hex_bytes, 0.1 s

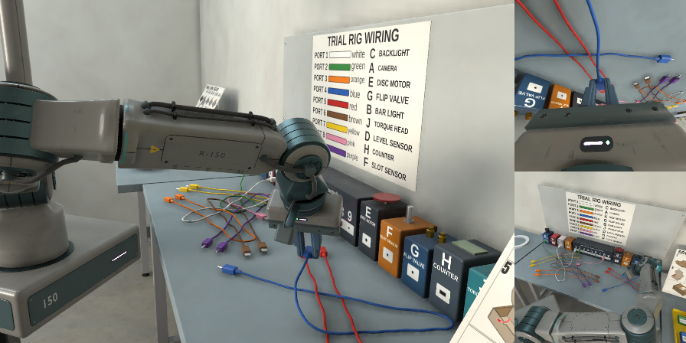R 88 310 703, 14 87 48, -96 -1 29, 15. Base. Camera 1237, 0 24 97, 100 0 0

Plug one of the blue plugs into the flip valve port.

7CF74A81E8B87FA93EFFF800800800
